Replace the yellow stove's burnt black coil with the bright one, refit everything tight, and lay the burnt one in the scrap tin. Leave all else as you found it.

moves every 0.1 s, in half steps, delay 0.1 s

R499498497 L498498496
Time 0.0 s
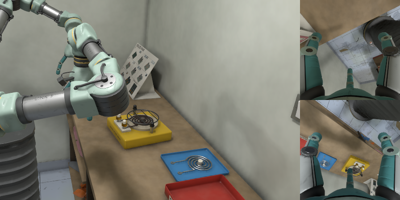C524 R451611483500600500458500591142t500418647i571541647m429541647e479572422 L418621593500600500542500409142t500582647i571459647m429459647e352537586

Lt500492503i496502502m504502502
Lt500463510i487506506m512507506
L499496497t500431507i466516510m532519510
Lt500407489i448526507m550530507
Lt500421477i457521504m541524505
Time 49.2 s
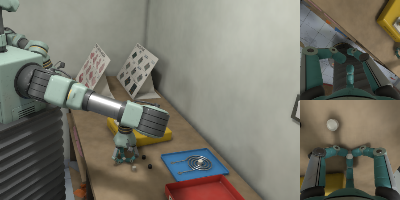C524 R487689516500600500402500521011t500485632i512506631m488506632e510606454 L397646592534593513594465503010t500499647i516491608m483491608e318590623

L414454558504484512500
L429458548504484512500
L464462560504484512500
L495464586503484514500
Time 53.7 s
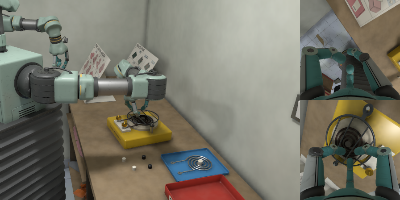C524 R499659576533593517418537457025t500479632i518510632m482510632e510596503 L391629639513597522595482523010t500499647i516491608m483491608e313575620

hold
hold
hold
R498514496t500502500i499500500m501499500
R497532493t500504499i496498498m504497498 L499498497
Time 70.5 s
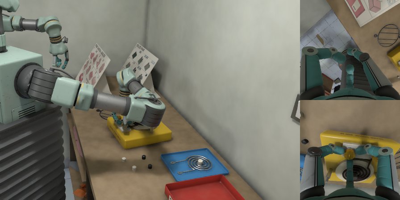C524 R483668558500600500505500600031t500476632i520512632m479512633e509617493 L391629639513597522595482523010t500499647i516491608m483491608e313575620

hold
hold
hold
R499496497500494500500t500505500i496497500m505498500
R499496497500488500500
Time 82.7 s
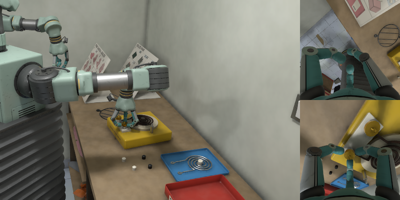C524 R483668557500600500594501533029t500476632i518512632m481511633e511586497 L391629639513597522595482523010t500499647i516491608m483491608e313575620

R498498499501638498500
R499498497500638500500
R498498499500640500500i501500500
R499498497500640500500
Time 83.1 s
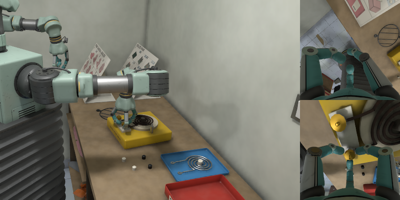C524 R483668558500600500586500448031t500476632i520512632m480511633e512591496 L391628639513597522595482523010t500499647i516491608m483491608e313575620

R498498499501638498500
R498496499500638500500
R498496499500638500500
R499498497500640500500
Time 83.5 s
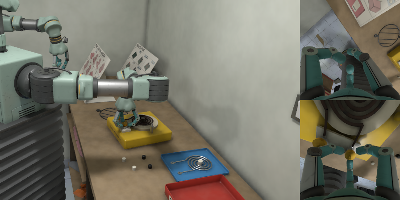C524 R483668558500600500514500401031t500476632i521512632m480512633e512596495 L391629639513597522595482523010t500499647i516491608m483491608e313575620

R499498497501640498500
R498498499501638498500
R498498499500638500500
R498498499500638500500
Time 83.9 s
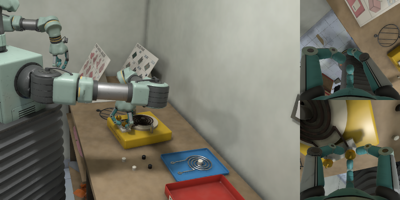C524 R483668558500600500432500426031t500476632i521512632m480512633e512601494 L391628639513597522595482523010t500499647i516491608m483491608e313575620

R497498498500640500500
R498498499500638500500e496524502
R497498498500638500500
R498496499500638500500
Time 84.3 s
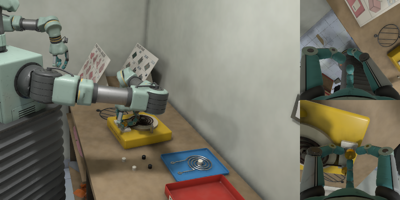C524 R483668558500600500400500505031t500476632i521512632m480512633e511606493 L391628639513597522595482523010t500499647i516491608m483491608e313575620

R498496499500640500500
R498498499500640500500
R498498499500638500500
R498498499500638500500
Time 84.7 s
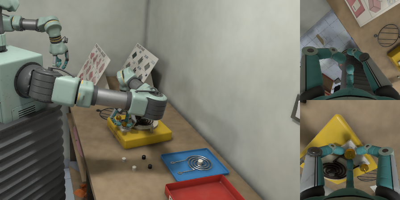C524 R483668558500600500432500574031t500476632i521512632m480512633e511611493 L391629639513597522595482523010t500499647i516491608m483491608e313575620

R499498497500630500500
R499498497500590500500
hold
R498498499501510498500
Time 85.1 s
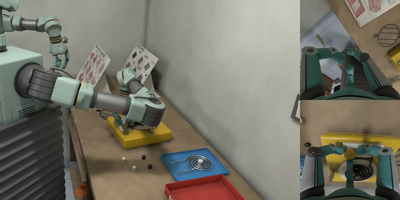C524 R483668557500600500508500600031t500476632i521512632m480512633e509617492 L391629639513597522595482523010t500499647i516491608m483491608e313575620

R498498499
R498498499500500500500
hold
hold
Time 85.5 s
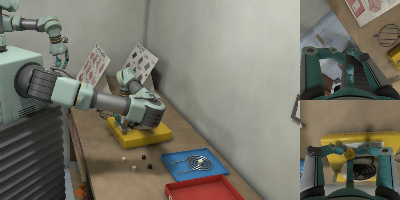C524 R483668558500600500510500600031t500476632i521512632m480512633e509617493 L391628639513597522595482523010t500499647i516491608m483491608e313575620

R498496499500496500500t500504500i497498500m504498500
R498496499500490500500t500505500i496497500
R498498499500478500500m504498500
R499498497500462500500t500499500i496497500m504498500
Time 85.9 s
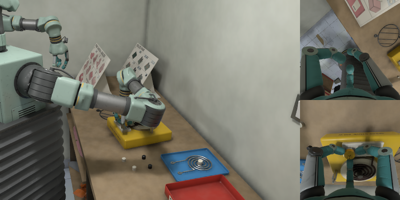C524 R483668558500600500506500600025t500479632i518510633m482510633e509616493 L391628639513597522595482523010t500499647i516491608m483491608e313575620

R498498499501426498500i496498500m504498500
R498498499501394498500t500501500i498499499m502499499
R498498499500372500500t500505498i495496496m505497496
R499496497500366500500t500508496i492494494m509496494
